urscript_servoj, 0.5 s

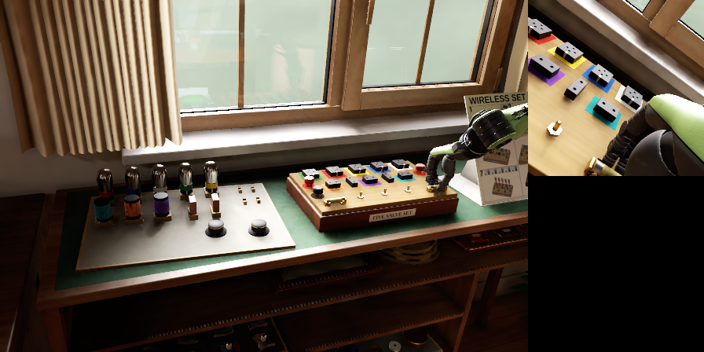R joints -19 42 112 -98 102, 311 -459 72, 0 -6 -100, 0 -100 6, 7, tips 15 35 124, 23 58 125, 6 58 125, -10 42 57. Torso joints 778. Base. Camera 1067 383 569, -29 -86 -43, -95 31 3
servoj([-0.3248, 0.7320, 1.9597, -1.7153, 1.7887])
rq_move(235)
set_thumb([0.015, 0.035, 0.124])
set_index([0.023, 0.058, 0.125])
set_middle([0.006, 0.058, 0.125])
set_ring([-0.010, 0.042, 0.057])
set_torso([0.778])
set_base([0.000, 0.000, 0.0000])

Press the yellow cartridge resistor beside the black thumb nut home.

servoj([-0.3228, 0.7438, 1.9866, -1.7440, 1.7866])
rq_move(218)
set_thumb([0.015, 0.033, 0.124])
set_index([0.023, 0.061, 0.125])
set_middle([0.006, 0.063, 0.126])
set_ring([-0.010, 0.041, 0.059])
